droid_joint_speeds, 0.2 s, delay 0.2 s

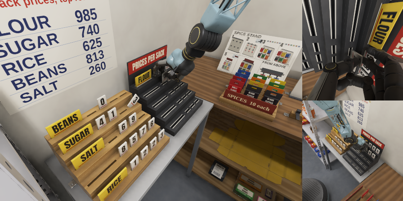R joints 56 47 17 114 10 -16 -46, 637 -482 983, 51 -32 -80, 81 -13 57, 0, tips 0 8 165, 30 50 178, 0 30 180, -30 -25 119. Torso joints 658. Camera 456 196 1364, 29 -74 -61, -93 -37 1

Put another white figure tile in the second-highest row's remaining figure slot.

[-0.01, 0.04, 0.00, -0.02, -0.01, -0.02, 0.00, 1.00, 0.000, 0.000, 0.000, 0.000, 0.000, 0.000, 0.000, 0.000, 0.000, 0.000, 0.000, 0.000, 0.000]
